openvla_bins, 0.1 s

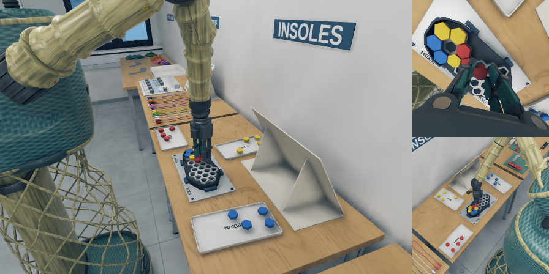R -13 71 1032, 4 88 47, 74 29 -60, 29. Base. Camera 641, -4 -88 -47

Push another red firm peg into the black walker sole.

128 128 128 128 128 128 41 128 128 128
